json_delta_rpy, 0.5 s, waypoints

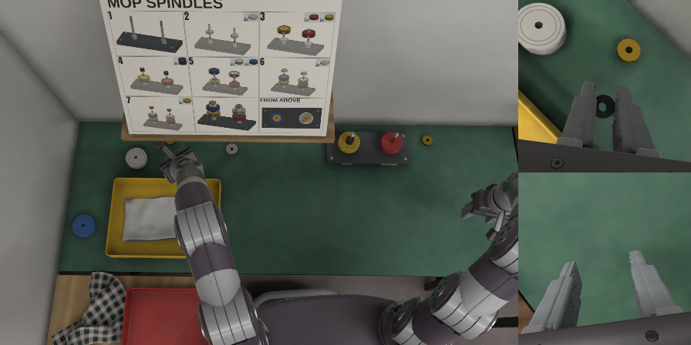R 318 -419 132, -1 0 -100, 26 96 0, 49. L 561 354 53, 52 31 -80, 51 -86 0, 21. Base. Camera 79 144 1287, 32 -2 -95, -8 -100 -1

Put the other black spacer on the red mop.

{"right": {"position": {"x": 0.0, "y": -0.5, "z": -0.2}, "rotation": {"roll": 0.1, "pitch": 0.0, "yaw": 0.0}}, "left": {"position": {"x": -42.6, "y": -189.5, "z": 23.8}, "rotation": {"roll": 0.0, "pitch": 0.4, "yaw": -14.5}, "grip": 0.00}, "base": {"forward": 0.0, "left": -0.1, "turn_left": 0.0}}
